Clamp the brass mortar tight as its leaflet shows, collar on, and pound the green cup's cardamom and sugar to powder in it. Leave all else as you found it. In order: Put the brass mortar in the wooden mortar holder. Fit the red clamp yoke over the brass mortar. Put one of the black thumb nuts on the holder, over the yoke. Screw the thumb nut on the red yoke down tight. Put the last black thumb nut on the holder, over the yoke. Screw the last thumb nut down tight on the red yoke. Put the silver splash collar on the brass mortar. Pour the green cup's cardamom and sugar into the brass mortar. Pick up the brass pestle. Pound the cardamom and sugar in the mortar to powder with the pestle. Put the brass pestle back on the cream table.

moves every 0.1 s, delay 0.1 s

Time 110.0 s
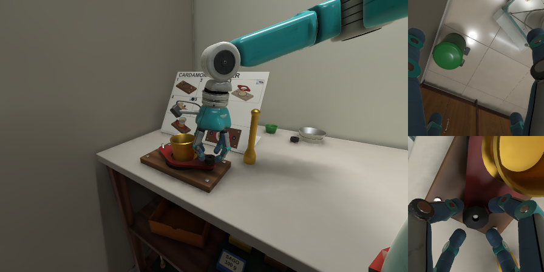C523 R502548340492600505569502572039t500473623i527500623m500526623r473500623e575472344 L395487229500600500576500565126t500573623i573500623m500427623r427500623e377460164 E460523

R500478499i499500500e503486499
R501484499 Le500500500
R501491500
hold
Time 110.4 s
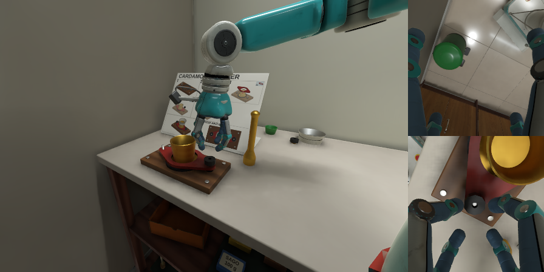C523 R502541339493600504569502572040t500473623i527500623m500527623r473500623e576468343 L395488229500600500576500565126t500573623i573500623m500427623r427500623e377460163 E460523

hold
hold
R500490499t500499500i501500500m500501500r499500500
R500479500e502487498
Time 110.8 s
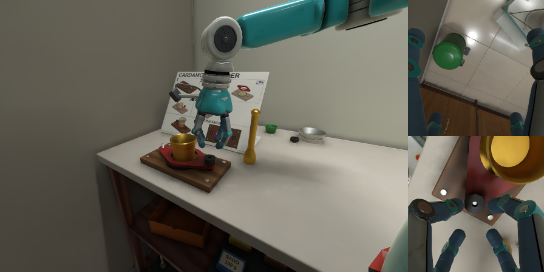C523 R502539339493600504569502572040t500473623i526500623m500527623r473500623e576468343 L395487229500600500576500565126t500573623i573500623m500427623r427500623e377460164 E460523

R500464500
R501452500
R503445501
R507444504
